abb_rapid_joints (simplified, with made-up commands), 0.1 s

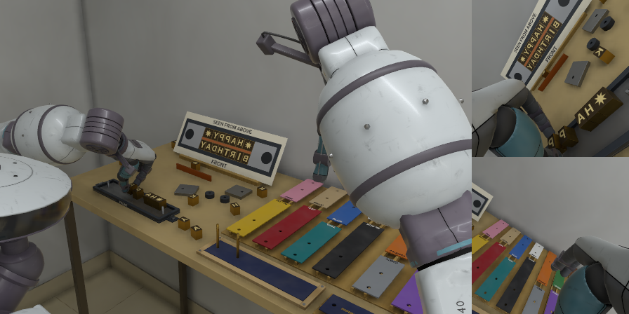R joints 163 62 -62 109 -88 110 -133, 651 -320 287, 0 0 -100, 100 0 0, 119, tips 21 -14 152, 30 130 154, 6 130 155. L joints 146 60 -75 134 61 -114 58, 673 283 42, 4 44 -90, -99 -8 -9, 8, tips 22 -38 153, 24 -77 155, 9 -55 78. Torso joints 79. Base. Camera 24 -616 562, 71 59 -38, 64 -77 1
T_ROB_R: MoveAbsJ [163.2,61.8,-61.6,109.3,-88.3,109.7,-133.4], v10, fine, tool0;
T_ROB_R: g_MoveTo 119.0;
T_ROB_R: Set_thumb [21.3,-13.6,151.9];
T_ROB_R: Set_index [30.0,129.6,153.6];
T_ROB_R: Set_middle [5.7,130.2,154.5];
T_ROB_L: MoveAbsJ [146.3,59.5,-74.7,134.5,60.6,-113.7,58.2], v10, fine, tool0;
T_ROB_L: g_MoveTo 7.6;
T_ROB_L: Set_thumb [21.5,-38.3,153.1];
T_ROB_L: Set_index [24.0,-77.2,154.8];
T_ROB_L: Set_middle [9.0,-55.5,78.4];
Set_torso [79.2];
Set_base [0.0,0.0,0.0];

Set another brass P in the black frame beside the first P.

T_ROB_L: MoveAbsJ [145.6,59.5,-75.0,134.6,59.8,-113.4,58.4], v60, fine, tool0;
T_ROB_L: g_MoveTo 0.0;
T_ROB_L: Set_thumb [22.7,-49.1,150.4];
T_ROB_L: Set_index [25.4,-66.4,151.8];
T_ROB_L: Set_middle [9.0,-54.7,79.0];
Set_base [-0.1,0.0,0.0];
